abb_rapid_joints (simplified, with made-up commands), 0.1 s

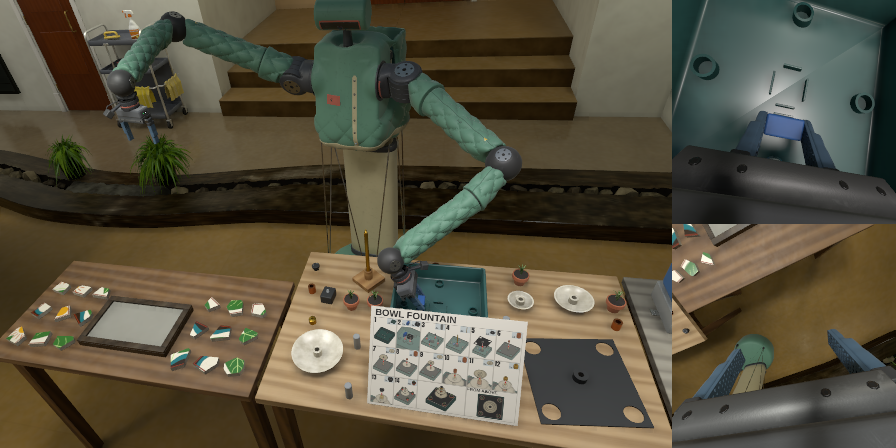R joints -23 119 23 99 115 -83 19, 700 -578 542, 0 0 -100, 0 -100 0, 110. L joints 69 55 -96 95 -123 92 147, 735 473 44, -8 49 -87, 99 16 0, 44. Torso joints 810. Base. Camera 1815 702 1263, -71 -34 -62, -37 92 -9
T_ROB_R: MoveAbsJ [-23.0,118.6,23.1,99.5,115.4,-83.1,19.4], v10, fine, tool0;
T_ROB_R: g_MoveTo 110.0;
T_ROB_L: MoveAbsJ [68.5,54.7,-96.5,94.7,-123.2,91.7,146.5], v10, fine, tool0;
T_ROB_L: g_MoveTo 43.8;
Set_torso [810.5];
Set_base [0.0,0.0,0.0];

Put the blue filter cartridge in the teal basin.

T_ROB_L: MoveAbsJ [68.4,54.8,-96.4,94.8,-123.3,91.5,146.7], v10, fine, tool0;
T_ROB_L: g_MoveTo 53.8;
